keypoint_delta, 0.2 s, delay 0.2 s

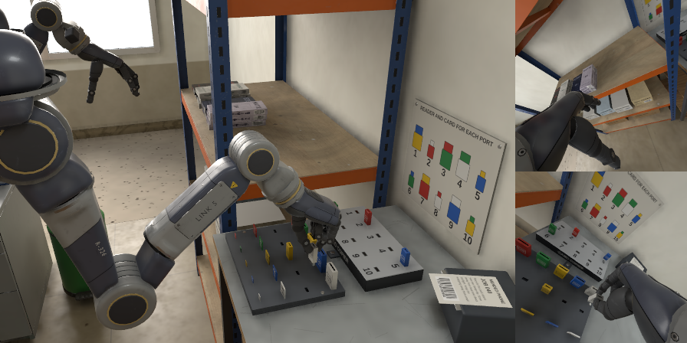R 97 490 675, 1 100 0, 97 -1 25, 0, tips 15 37 124, 17 55 125, 7 44 65, -10 42 57, -22 40 52. L -377 324 1111, 0 100 0, -85 0 -52, 96, tips 15 12 123, 21 -106 124, 4 -106 125, -13 -107 122, -28 -104 102. Base. Camera 583, -1 44 90, 100 2 0

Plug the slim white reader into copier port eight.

R549494561502500501503500500t501510497i501489496m500501498r500501499l500501499 L500500500501500501501500500 B500500500
